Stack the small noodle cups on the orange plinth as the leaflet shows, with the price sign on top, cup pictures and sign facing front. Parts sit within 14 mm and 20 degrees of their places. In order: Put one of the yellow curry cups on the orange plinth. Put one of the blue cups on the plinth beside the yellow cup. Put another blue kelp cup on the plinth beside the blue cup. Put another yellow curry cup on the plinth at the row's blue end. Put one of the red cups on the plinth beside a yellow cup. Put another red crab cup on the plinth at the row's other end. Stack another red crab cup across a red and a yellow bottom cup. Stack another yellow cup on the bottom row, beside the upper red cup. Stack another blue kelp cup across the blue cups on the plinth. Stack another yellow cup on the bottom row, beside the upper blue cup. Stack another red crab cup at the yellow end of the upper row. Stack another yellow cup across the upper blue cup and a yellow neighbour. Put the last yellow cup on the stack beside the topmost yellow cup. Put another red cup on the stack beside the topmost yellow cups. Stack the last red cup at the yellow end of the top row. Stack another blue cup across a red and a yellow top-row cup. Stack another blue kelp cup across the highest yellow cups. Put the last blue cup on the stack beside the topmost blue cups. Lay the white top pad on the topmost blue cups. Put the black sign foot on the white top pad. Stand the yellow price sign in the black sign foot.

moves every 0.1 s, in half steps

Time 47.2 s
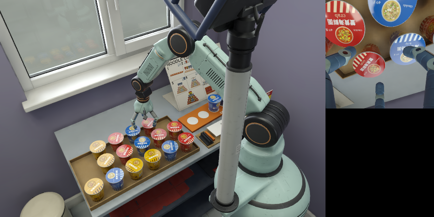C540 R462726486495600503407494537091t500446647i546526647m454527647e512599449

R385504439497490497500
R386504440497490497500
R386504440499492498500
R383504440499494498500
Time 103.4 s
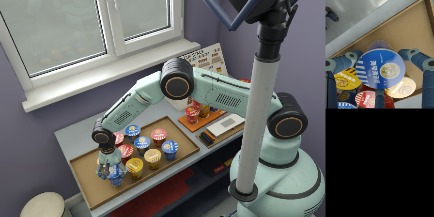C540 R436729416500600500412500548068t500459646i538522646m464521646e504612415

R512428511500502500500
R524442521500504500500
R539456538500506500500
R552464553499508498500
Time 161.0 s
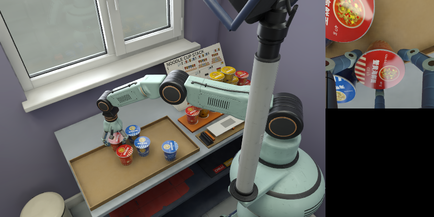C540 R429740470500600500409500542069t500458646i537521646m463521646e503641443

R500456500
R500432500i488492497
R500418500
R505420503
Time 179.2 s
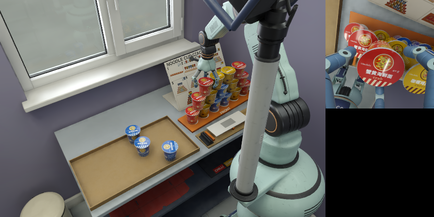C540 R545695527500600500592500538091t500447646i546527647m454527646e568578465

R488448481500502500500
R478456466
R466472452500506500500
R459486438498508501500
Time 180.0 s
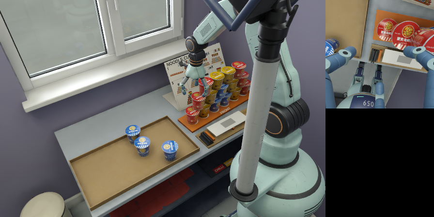C540 R527692500501600500597499526091t500447646i546527647m454527646e564569449

R442554413498516501500
R439564410500518503500
R438570408500518503500
R438572408498516501500
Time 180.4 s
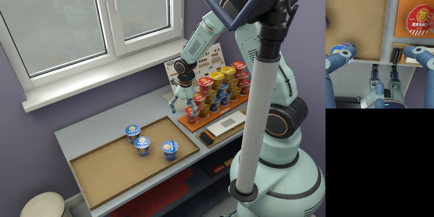C540 R514706480501600501599499512091t500447646i546527647m454527646e553572446

R438574408498516501500
R441572408498516501500
R444566416498512501500
R448560423498510504500
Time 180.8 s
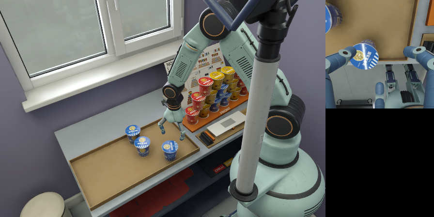C540 R501721461501600500600499502091t500447646i546527647m454527646e538580443

R458546441500508503500
R471534458
R487518479498502501500
hold
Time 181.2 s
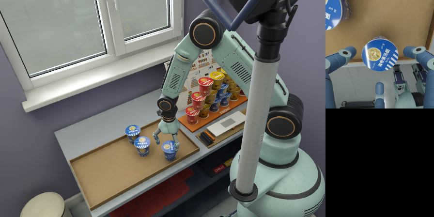C540 R496728453501600500600499498091t500447646i546527647m454527646e530585440

R500500500
hold
hold
hold
R498520501
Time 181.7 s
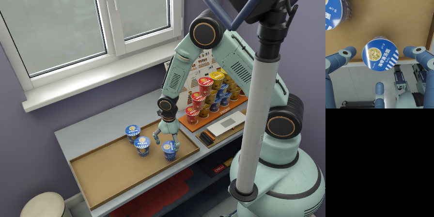C540 R496728453500600500600500499091t500447646i546527647m454527646e530585440

R498538501
R498544501
R498540501
R500530500
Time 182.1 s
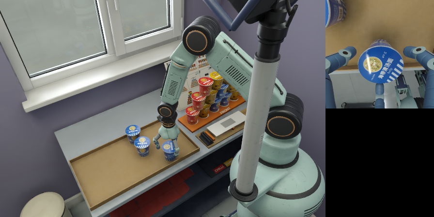C540 R496737454501600500600499498091t500447646i546527647m454527646e525592443

R500522500
R502512499
R500504500
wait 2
Rt500505500i496497500m505497500
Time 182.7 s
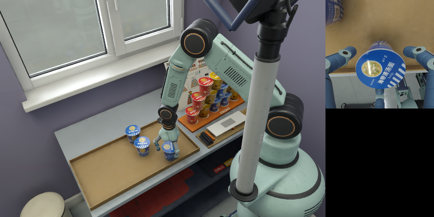C540 R496739454500600500600500498091t500447646i546527647m454527646e523595444

hold
Rt500505500i496497500
Rt500505500i496498500m504498500
Rt500505500i495498500m504497500
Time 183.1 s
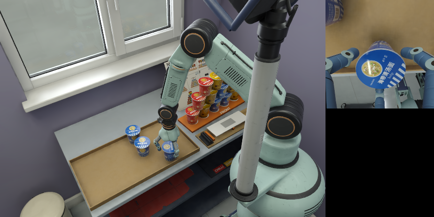C540 R496739454500600500600500498080t500452647i542524647m459524646e523595444

Rt500505500m504498500
Rt500505500i496498500m504498500
Rt500505500i496497500m504498500
Rt500505500i500499500m500500501
Rt500503499i495497499m504497499
Rt500506498i490494498m510494498
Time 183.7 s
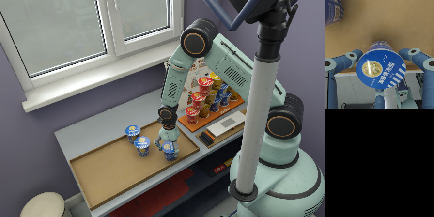C540 R496739454500600500600500498071t500458647i539523647m462522647e523594444

Rt500509498i485492497m515491497
R501496502t500510498i486492497m514493497
R503476503
R507452508
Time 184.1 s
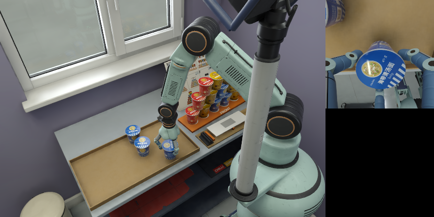C540 R496736454500600500600500498069t500459646i538522646m463521646e524593443

R517438517500502500500
R529432530500506500500
R541428547500510500500
R551426561499512498500
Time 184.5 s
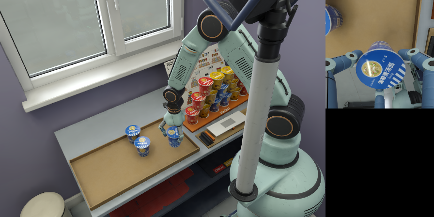C540 R504720462499600500600501493069t500459646i538522646m463521646e536581443

R561422569499516498500
R565422574502518499500
R567422577502520499500
R569422578500522497500
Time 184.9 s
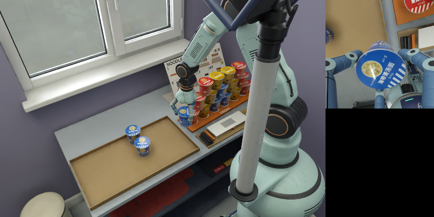C540 R518703479499600500598501479069t500459646i538522646m463521646e554571444

R567422577500524497500
R567424577500526497500
R566424575500526497500
R562430573502526499500
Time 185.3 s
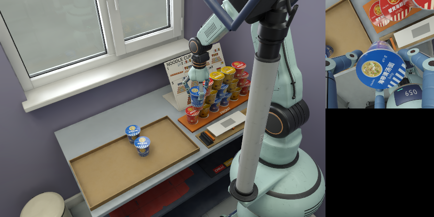C540 R532686495499600500592500460069t500459646i538522646m463521646e567565442

R559440570502524499500
R558450569500524497500
R561458572500526497500
R566466575502526499500
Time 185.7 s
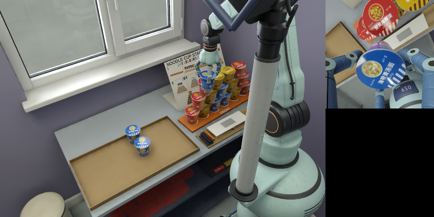C540 R546675511500600500582500443069t500459646i538522646m463521646e573564444

R571476581502528499500
R577484587500530497500
R582490593499530498500
R585494596500530500500
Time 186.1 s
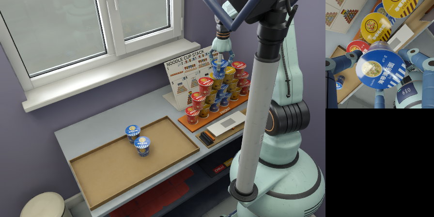C540 R563672530499600499568500426069t500459646i538522646m463521646e578568454

R585496596502530499500
R583496595502526499500
R578496589502522499500
R571496581502518499500
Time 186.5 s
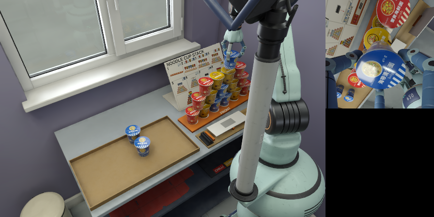C540 R581671551499600499552499415069t500459646i538522646m463521646e584577468

R553498563502512499500
R537498542502508499500
R518498521
hold
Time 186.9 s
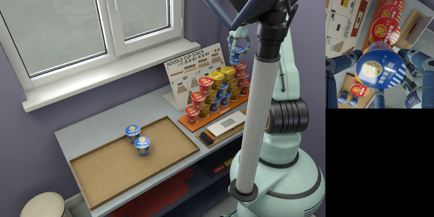C540 R588671559500600499548499412069t500459646i538522646m463521646e588584475

hold
hold
hold
Ri487494497m512493497
R500510500
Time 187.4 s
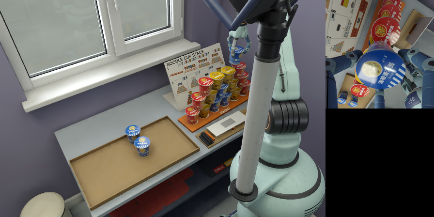C540 R587671559500600500548500412069t500459646i538522646m463521646e588584475

R497530500
R497538500
R498532501
R500520500
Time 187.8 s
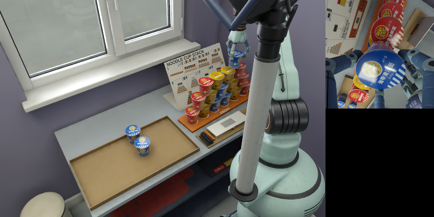C540 R587677559500600499548500412069t500459646i537522646m463521646e587586477

R500514500
R500508500
hold
hold
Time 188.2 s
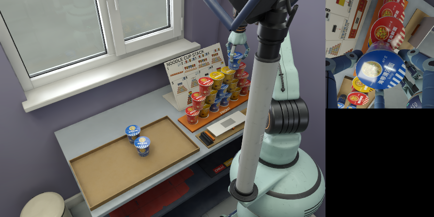C540 R587679559500600500548500412070t500459646i538522646m463521646e587586477

Rt500505499i494496499m507497499
Rt500501500i500500501m500500501
R500502500t500498500i502501500m498501500
Rt500496500i503502500m496502500
Rt500488500i509505499m491505499
Ri508505500m492505500
Ri505503500
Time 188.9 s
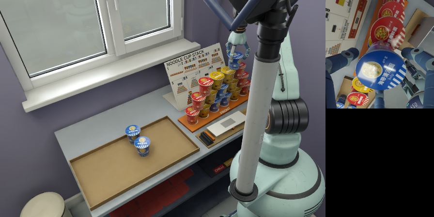C540 R587680559500600500548500412082t500451646i543525646m457524646e587586478

Rm498502500
hold
hold
R500488500
R499464498
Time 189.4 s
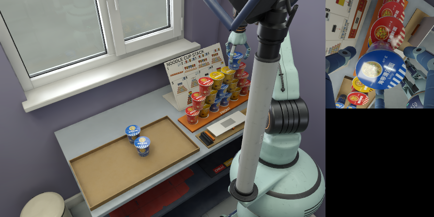C540 R587679559500600500548500412091t500446646i546527646m454527646e587586477

R491450492
R477452483500496500500
R461464471500494500500
R446476457500492500500
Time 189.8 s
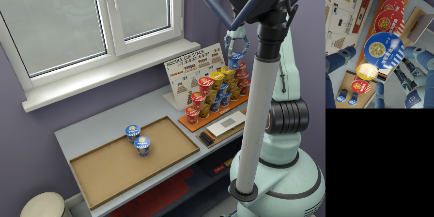C540 R582669555500600500550500414091t500446646i546527646m454527646e585581472

R430492444500486500500
R416506435500482500500
R407518430500480500500
R403526426498476501500
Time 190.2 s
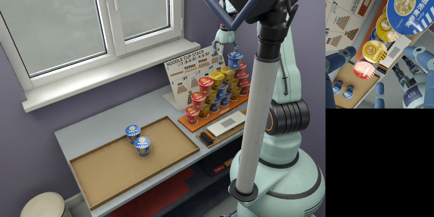C540 R564670541500600501561500421091t500446646i546527646m454527646e578573462

R406534426498474501500
R404540427498474501500
R405542429498474501500
R405544429498472501500
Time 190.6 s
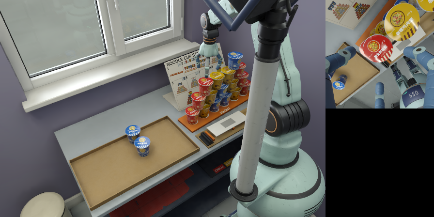C540 R543678525500600500576500434091t500446646i546527646m454527646e570571455

R407544427498470501500
R407546427498470501500
R408550429498470501500
R408554429500470503500
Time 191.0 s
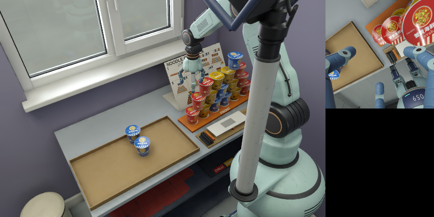C540 R523688509501600500589499454091t500446646i546527646m454527646e561572452

R410554430501472502500
R411556432500472500500
R410558430498472501500
R411558432498474501500
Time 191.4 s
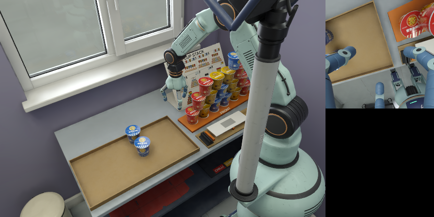C540 R503701493501600500597499474091t500446646i546527646m454527646e548577450

R411558432500476503500
R411560432500476503500
R411558432498476501500
R409558433498480501500
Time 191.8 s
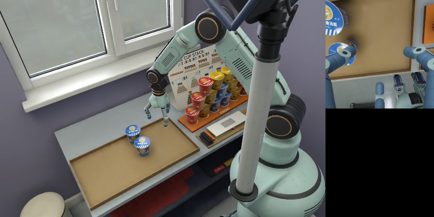C540 R484714478501600500600499492091t500446646i546527646m454527646e533586448

R413556435500482503500
R420552440500484503500
R435542450500490503500
R453532464500494503500
